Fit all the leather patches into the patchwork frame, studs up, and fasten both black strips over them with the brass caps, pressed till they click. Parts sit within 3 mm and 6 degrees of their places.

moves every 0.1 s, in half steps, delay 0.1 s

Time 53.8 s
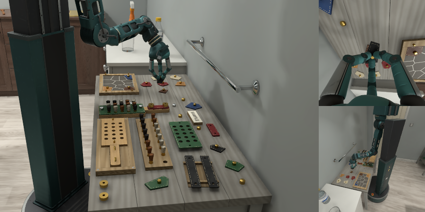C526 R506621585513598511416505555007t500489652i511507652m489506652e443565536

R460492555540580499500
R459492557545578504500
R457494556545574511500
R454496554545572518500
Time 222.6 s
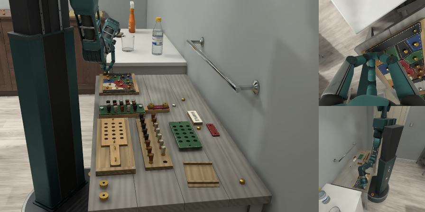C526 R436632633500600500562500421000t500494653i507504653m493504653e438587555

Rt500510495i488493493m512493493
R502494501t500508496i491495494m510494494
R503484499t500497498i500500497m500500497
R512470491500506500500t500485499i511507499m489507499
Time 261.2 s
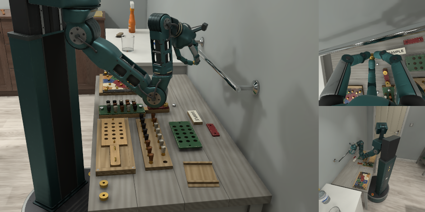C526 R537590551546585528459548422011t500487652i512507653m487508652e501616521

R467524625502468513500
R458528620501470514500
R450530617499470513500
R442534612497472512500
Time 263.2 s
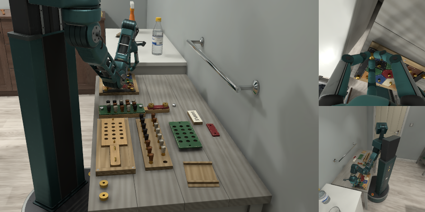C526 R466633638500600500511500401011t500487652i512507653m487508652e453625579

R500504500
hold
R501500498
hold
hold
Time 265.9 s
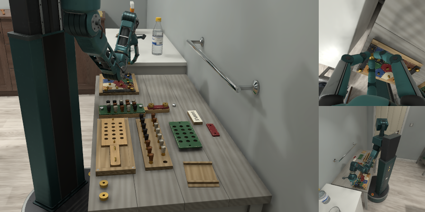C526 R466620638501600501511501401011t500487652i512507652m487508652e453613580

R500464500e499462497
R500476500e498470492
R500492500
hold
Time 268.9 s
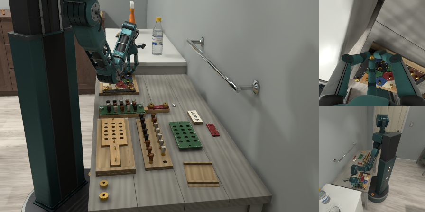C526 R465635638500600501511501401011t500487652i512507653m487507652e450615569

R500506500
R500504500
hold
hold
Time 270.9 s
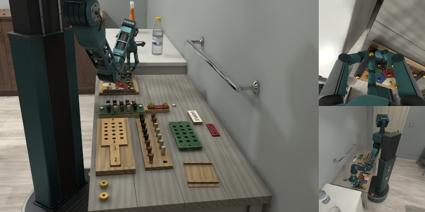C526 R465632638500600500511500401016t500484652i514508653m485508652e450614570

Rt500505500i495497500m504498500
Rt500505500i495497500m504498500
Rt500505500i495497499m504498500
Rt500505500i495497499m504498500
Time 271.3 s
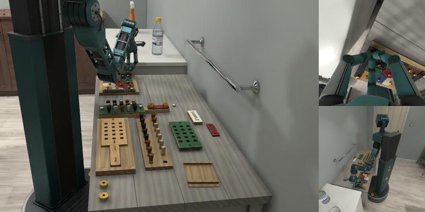C526 R465632638500600500511500401006t500489652i509505653m489506652e450614570

Rt500505500m504498500
Rm504497500
R500502500t500502499m502499499
Rt500506497i493496496m506497496
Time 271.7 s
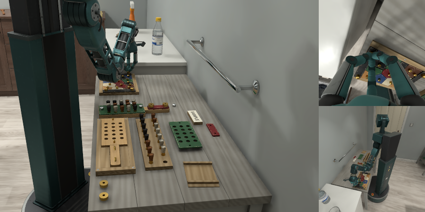C526 R465632638500600500511500401000t500493654i507504653m492505653e450614570

Rm506497496
R500502500
R500504500i493496497
R500508500
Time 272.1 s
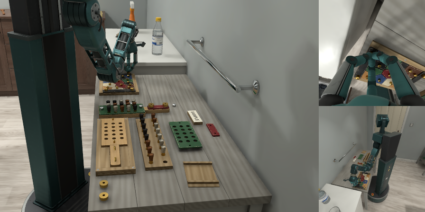C526 R465632638500600500511500401000t500493653i507504653m493504652e450614570

R500512500
R501518503t500508497i490494495m508495496
R501524503
R500528504t500508496
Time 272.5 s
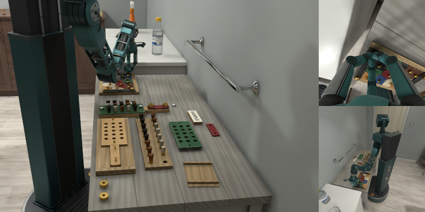C526 R465633638501600500511500401000t500493653i507504653m492504652e450614570

R501532505t500507496
hold
R501530505
R500522504
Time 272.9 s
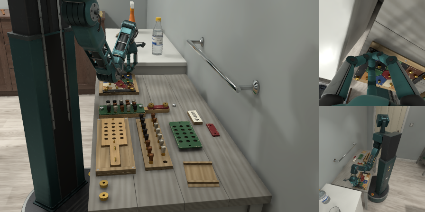C526 R465633638501600501511500401000t500494653i507504653m492504652e450614570

R499514502
R499502502
R498492499
R498490499
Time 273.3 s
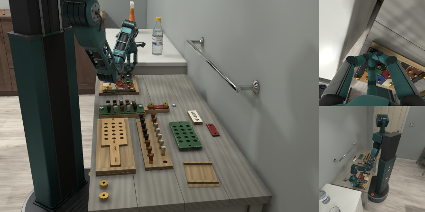C526 R465633638500600499511499401000t500493653i507504654m493504653e450614570

Rt500508496i490494494m508495495
Rt500509495i489494493m509495494
Rt500510495i488493492m510494494
Ri487493491m511493493
R500492500t500511494i486492491m512493492e499492497
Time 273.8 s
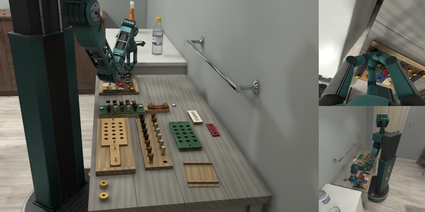C526 R465632637500600500511500401000t500493653i506504653m493504652e450614570

R500476500t500512493i485491490m513492491e499478497
R500460500t500506497i493496496m506497497e500462500
R500450500t500504498i495497497m504498498e501456503
R500448500e501454503
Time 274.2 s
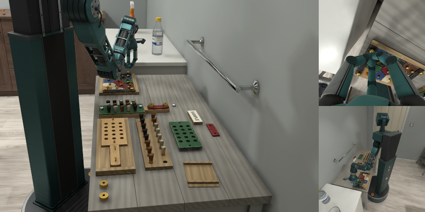C526 R465627637500600500511500401000t500493653i506504653m493504652e450609571

R500452500e502456501
R500458500e500458500
R500460500i495497497e499460497
R500458500t500504498e499458497
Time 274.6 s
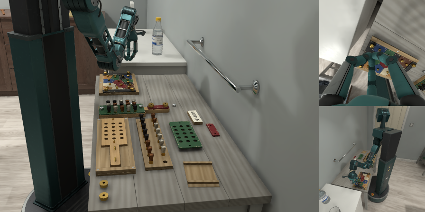C526 R465615638500600500511500401000t500493653i507504653m493504653e450597571

R500458500e499458497
R500464500e499460495
R500476500e498470492
hold
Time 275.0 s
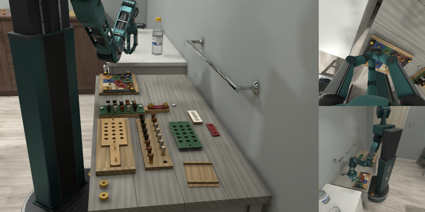C526 R465608638500600500511500401000t500493653i507504653m493504653e450591571

hold
Rt500504497
R500498500i495497497m504498498
hold
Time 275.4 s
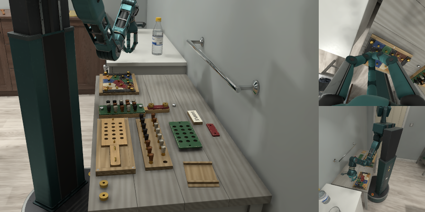C526 R465607638500600500511500401000t500492653i507504653m493504653e450589570

R500496500t500500499i499499499m501500500
R500486500t500474507i522512507m479512507
R500476493503500499500t500439505i552530505m448530505
R500474477505500499500t500431500i560534501m440534500
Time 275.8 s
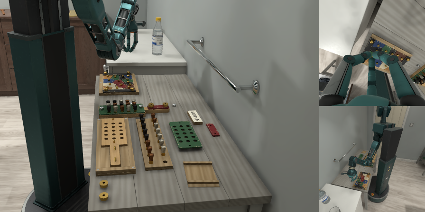C526 R465605637500600500511500401020t500480657i515509657m485509656e450588571

R500478453509500496500t500449494i550529493m451529493
R499484425515500495500t500472493
R499488408518500494500m488507496
R500492411518500494500
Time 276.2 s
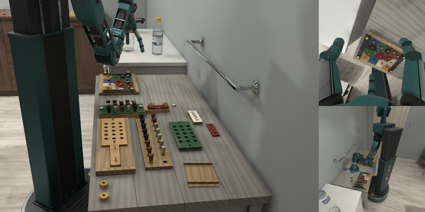C526 R465601626503600509511509401148t500416653i571541654m429541653e450593564

R499494427515500495500i501501499
R499498451509500496500t500501500
R499498474t500502500i499500500
R501500491500500500500m501500500
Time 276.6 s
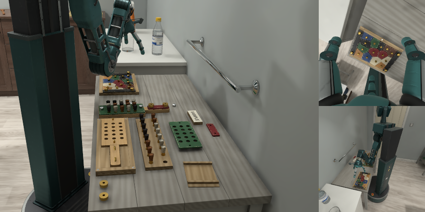C526 R465599613507598519512518402148t500414653i573542652m426543653e446599550

R501500498t500501500
hold
hold
hold
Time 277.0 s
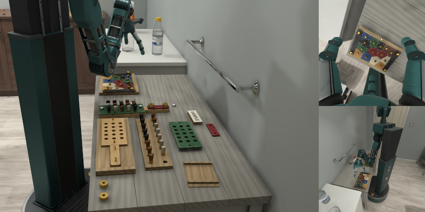C526 R465599612507598519512518402148t500415653i573542653m427542653e446599549

hold
hold
hold
hold
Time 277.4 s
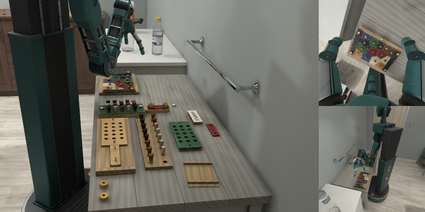C526 R465599612507598519512518402148t500415653i573542653m427542653e446599549

hold
hold
hold
hold
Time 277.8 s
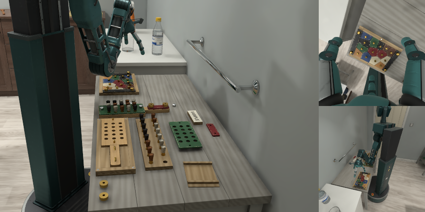C526 R465599612507598519512518402148t500415653i573542653m427542653e446599549

done
